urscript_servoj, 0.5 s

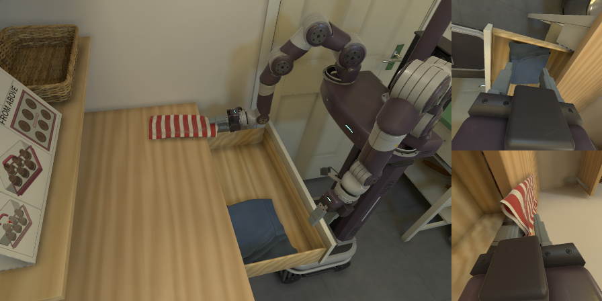R joints 15 64 67 49 -8 -79 -90, 541 -290 862, 97 -13 -20, 19 -3 98, 30. L joints 28 26 36 126 -16 -25 83, 329 301 942, 31 3 -95, 95 9 31, 59. Torso joints 816. Base. Camera 804 700 1755, -22 -66 -72, -97 25 7
servoj([0.2681, 1.1234, 1.1639, 0.8613, -0.1328, -1.3823, -1.5685]) # right
rq_move(174) # right
servoj([0.4885, 0.4476, 0.6230, 2.1979, -0.2876, -0.4354, 1.4554]) # left
rq_move(96) # left
set_torso([0.816])
set_base([0.000, 0.000, 0.0000])

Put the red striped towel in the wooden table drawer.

servoj([0.2723, 1.1279, 1.1758, 0.8641, -0.1347, -1.3991, -1.5802]) # right
rq_move(182) # right
set_base([0.000, 0.000, 0.0001])
